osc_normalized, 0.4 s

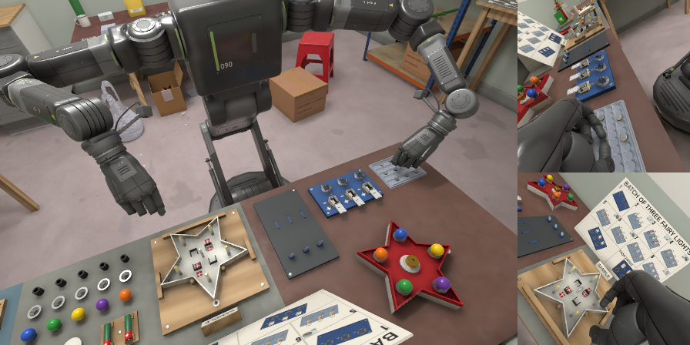R 397 -328 952, 0 0 -100, 94 34 0, 17, tips 15 24 124, 15 69 125, 7 43 74, -10 40 66, -21 39 60. L 426 377 798, -14 -4 -99, -21 98 -1, 1, tips 17 -35 106, 18 -57 108, 6 -44 67, -10 -41 60, -21 -40 55. Base. Camera 817 -205 1420, -65 20 -74, 37 93 -8

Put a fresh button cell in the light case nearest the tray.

[0.002, -0.001, -0.001, 0.000, 0.000, 0.000, 0.65, 0.000, 0.000, 0.000, 0.000, 0.000, 0.000, 0.000, 0.000, 0.000, 0.000, 0.000, 0.000, 0.000, 0.000, 0.000, 0.189, -0.232, 0.013, -0.080, 0.242, 0.379, 1.00, 0.000, 0.000, 0.000, 0.000, 0.000, 0.000, 0.000, 0.000, 0.000, 0.000, 0.000, 0.000, 0.000, 0.000, 0.000, 0.000, 0.000, 0.000]
